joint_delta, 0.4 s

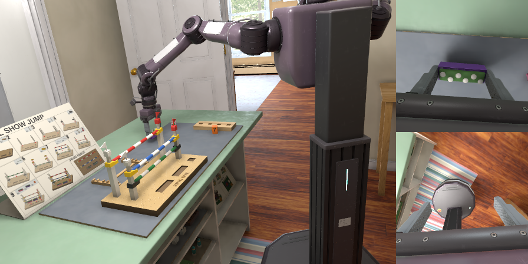R joints 122 36 -106 113 -84 25 165, 420 -135 1099, 0 0 -100, 0 -100 0, 110. L joints 102 31 130 68 49 26 40, 388 632 871, 0 0 -100, 82 -57 0, 79. Torso joints 764. Base. Camera -1096 587 1379, 93 -10 -34, -15 -98 -11

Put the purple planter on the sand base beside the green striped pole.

R500500500501500500500500 L654438373628555549457490 B500500500
